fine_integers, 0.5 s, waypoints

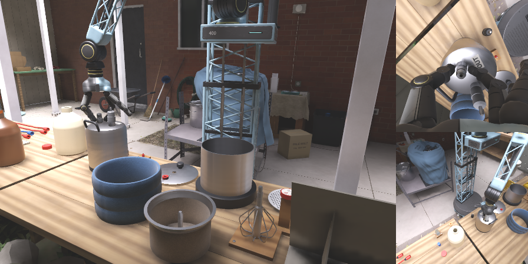R 543 -463 227, 0 0 -100, -65 76 0, 28, tips 0 -28 176, 30 124 157, 0 24 178, -30 124 157. Camera 1492 297 507, -91 -29 -29, -31 95 1
54295,-46251,22709,10951,-29402,-31,2830,0,-2756,17635,3034,12408,15701,0,2404,17811,-3034,12420,15726

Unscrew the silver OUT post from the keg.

54206,-46270,22604,13580,-28294,-46,818,0,-1475,17157,3034,11371,16526,0,642,17165,-3034,11329,16607
